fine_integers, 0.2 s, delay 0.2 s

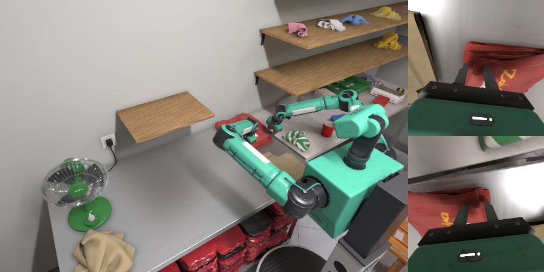R 710 -210 915, 24 1 -97, -97 -5 -24, 38. L 698 -2 918, 26 -20 -95, 97 5 25, 38. Base. Camera -294 868 1974, 69 -39 -61, -48 -88 1
70963,-20979,91464,-21488,20315,-2477,3755,69782,-212,91829,19598,20165,597,3758,0,0,0

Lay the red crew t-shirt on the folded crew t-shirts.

68267,-21031,92008,-21713,20486,-2247,4354,67127,-347,92232,19720,20363,264,4359,1,-6,1
